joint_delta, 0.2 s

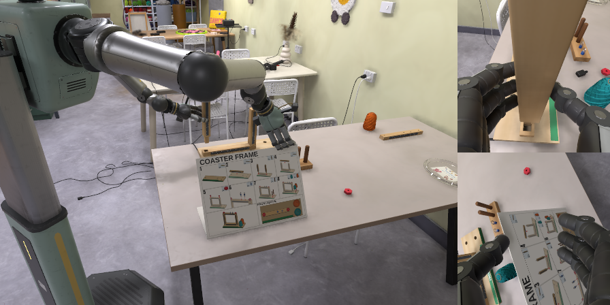R joints 108 97 -121 112 -46 -30 -113, 504 -586 1111, 56 -27 -78, -78 -51 -37, 58, tips 0 -39 145, 23 37 146, 0 37 147, -23 37 147. L joints 74 11 -135 68 22 -23 -166, 710 -57 976, 72 -55 -42, -60 -80 1, 31, tips 0 25 144, 23 -24 146, 0 -24 147, -23 -24 146. Torso joints 926. Base. Camera -414 -974 1594, 72 49 -49, 57 -82 1

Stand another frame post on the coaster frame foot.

R500500500500500500500501i500501500m500499500r500499500 L492497497491507501497485t500482494i500512496m500511497r500511497 B500500500
